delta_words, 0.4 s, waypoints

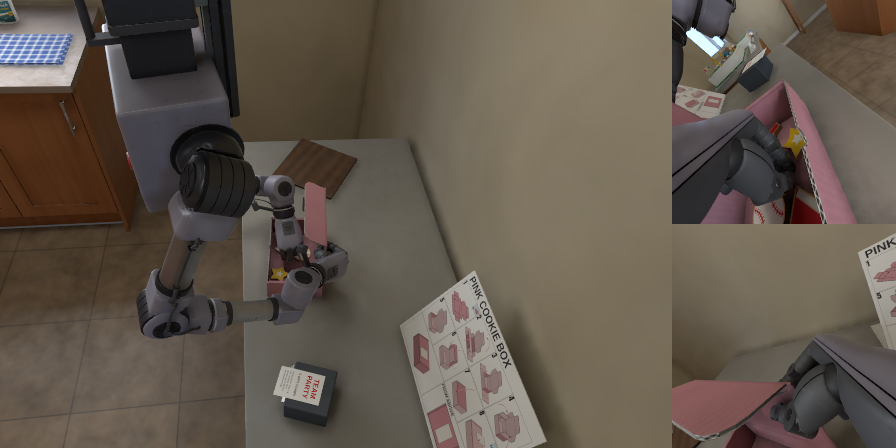R 67 1057 816, -16 46 87, 99 5 15, 2, tips 13 29 124, 20 46 124, 5 46 125, -12 43 56, -28 40 51. L -56 1217 892, 7 100 1, -24 1 97, 0, tips 14 -40 122, 21 -52 126, 5 -49 125, -12 -42 61, -27 -39 54. Base. Camera 1252, 6 76 65, 100 -8 0

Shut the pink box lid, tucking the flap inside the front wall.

R down 2 tipaway 0 close 2t502540481i498481490m500479484r500500500l500500500 L left 7 down 7 near 44 tipnear 5t500498499i500501499m500500499r500500500l500500500 B500500500
